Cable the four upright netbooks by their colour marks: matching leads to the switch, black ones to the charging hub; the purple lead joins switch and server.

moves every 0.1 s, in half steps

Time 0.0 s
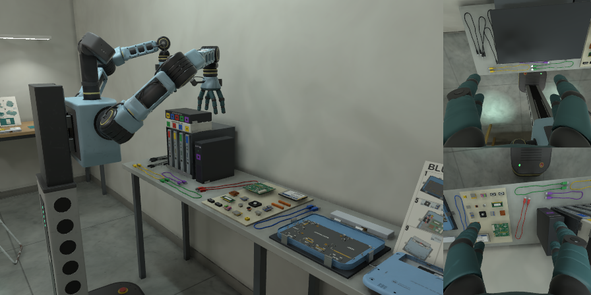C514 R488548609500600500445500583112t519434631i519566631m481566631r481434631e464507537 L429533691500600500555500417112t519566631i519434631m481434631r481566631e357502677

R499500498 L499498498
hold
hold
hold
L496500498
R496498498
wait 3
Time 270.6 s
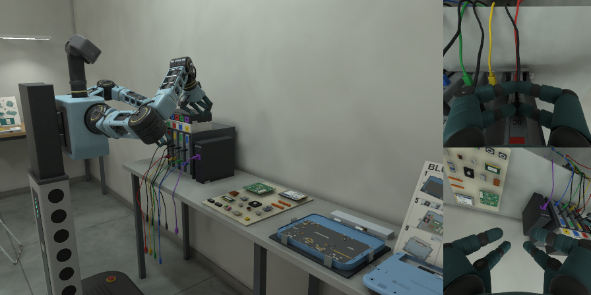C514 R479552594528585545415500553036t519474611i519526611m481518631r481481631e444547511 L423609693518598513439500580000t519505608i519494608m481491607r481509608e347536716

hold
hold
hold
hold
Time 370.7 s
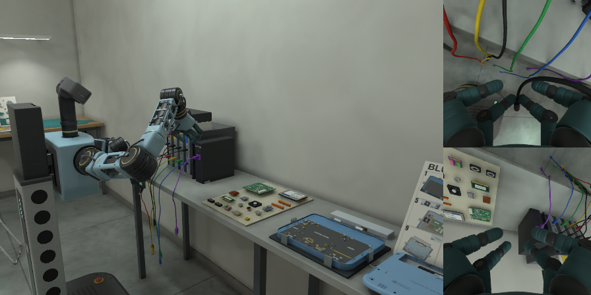C514 R469579594528585545415500553036t519474611i519526611m481518631r481482631e432579513 L406639640546588505576463447037t519527611i519474611m481491629r481509629e349608705

L476336510486454532500e525308495
L473338516489448528500e500314488
L470338525491440524500e477322481
L467342531493436520500e456328473
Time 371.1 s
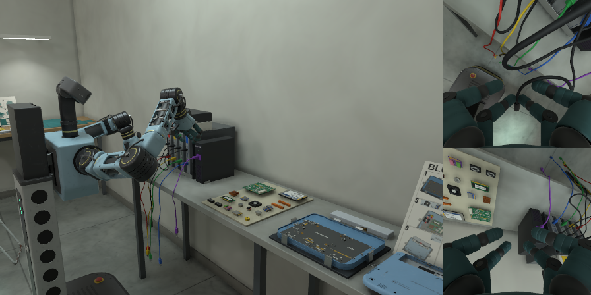C514 R469579594528585545415500553036t519474611i519526611m481518631r481482631e432579513 L402613643529595510593474474037t519527611i519474611m481491629r481509629e351578704

L467352538494430517500e439342469
L469362542497426514500e431358462
L471378545496424509500e431384459
L474394546497424507500e436406459
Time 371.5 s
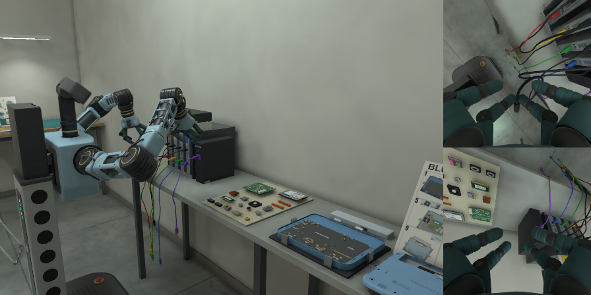C514 R468579594528585545415500553036t519474611i519526611m481518631r481482631e432579513 L397592649516597516598482509037t519527611i519474611m481491629r481509629e341553698

L478412548497424502500e446430465
L482424548497424499500e451440464
L484438547498424497500e460456473
L488450547497424495500e469468479
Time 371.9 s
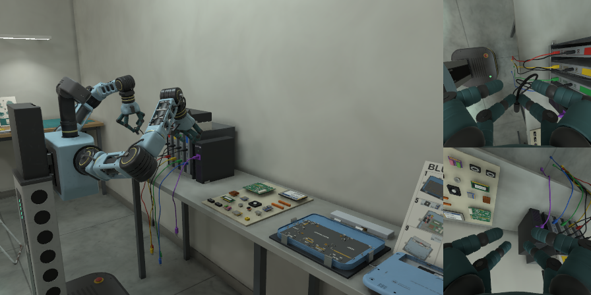C514 R468579594528585545415500553036t519474611i519526611m481518631r481482631e432579513 L394576658506598519582484555037t519527611i519474611m481491629r481509629e332542693

L493462546496426493500e478482487
L496470544497426490500e484488493
L501480544496426489500e486492497
L504486542496426486500e486494499
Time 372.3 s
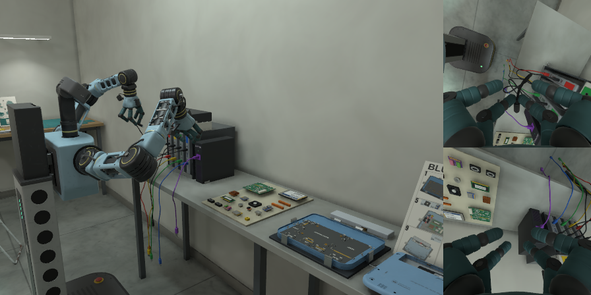C514 R468579594528585545415500553036t519474611i519526611m481518631r481482631e432579513 L393570666502598518550483585037t519527611i519474611m481491629r481509629e328540691

L510494540495426484500e487496501
L514500538494428483500e488498503
L517506536493428481500e489500504
L522510536494428478500e489500504
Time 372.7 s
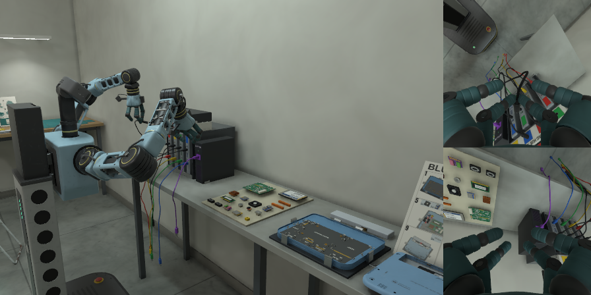C514 R468579594528585545415500553036t519474611i519526611m481518631r481482631e432579513 L396570672504599516508484598037t519527611i519474611m481491629r481509629e326539691

L525514534493428476500e490502506
L529518534494430474500
L534522529492432472500
L538524528491434470500
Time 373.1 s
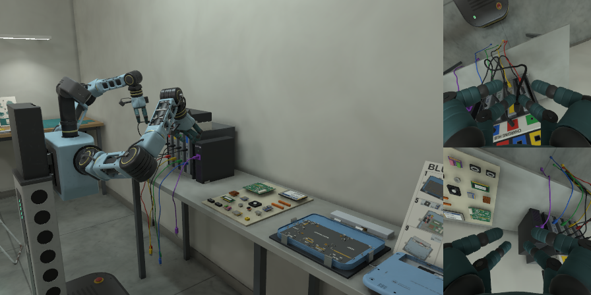C514 R468579594528585545415500553036t519474611i519526611m481518631r481482631e432579513 L401573678512598515466490593037t519527611i519474611m481491629r481509629e324540693

L541524529494444474500
L542526531495458480500
L546526533497476488500
L544526534
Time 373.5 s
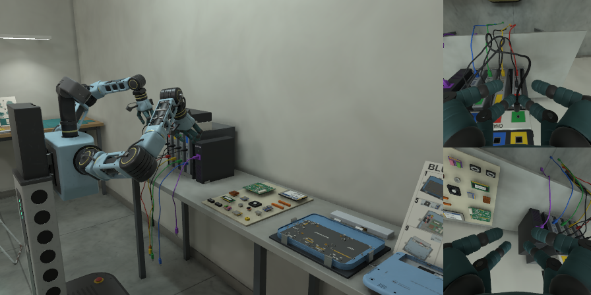C514 R468579594528585545415500553036t519474611i519526611m481518631r481482631e432579513 L409578683520597516441499581037t519527611i519474611m481491629r481509629e326541694

L532518525
L515510514501500497500
hold
hold
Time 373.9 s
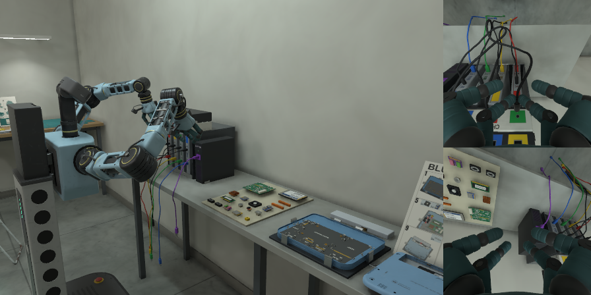C514 R469579594528585545415500553036t519474611i519526611m481518631r481482631e432579513 L414580686521596516440499580037t519527611i519474611m481491629r481509629e329543694

hold
hold
hold
hold
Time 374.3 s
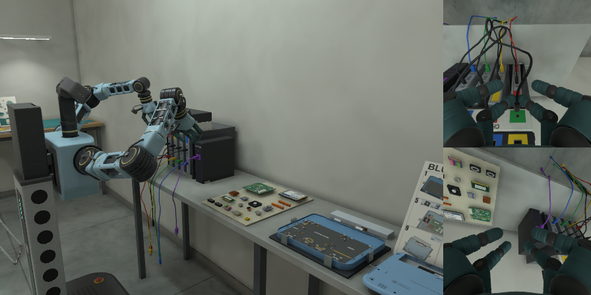C514 R469579594528585545415500553036t519474611i519526611m481518631r481482631e432579513 L414580686521596516440499580037t519527611i519474611m481491629r481509629e329543694

L501498506501498497500
L506500510501498495500
L513500513
L513500513502498496500
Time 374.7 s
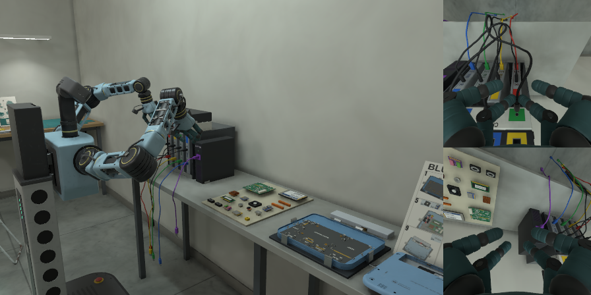C514 R468579594528585545415500553036t519474611i519526611m481518631r481482631e432579513 L415580688523596517439500579037t519527611i519474611m481491629r481509629e329543695

L513500513
L512500512
L512500512
L512498512
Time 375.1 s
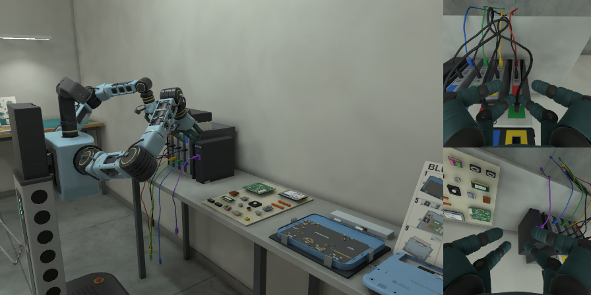C514 R468579594528585545415500553036t519474611i519526611m481518631r481482631e432579513 L417580690523596518438500579037t519527611i519474611m481491629r481509629e331544694

hold
L507500508
hold
hold
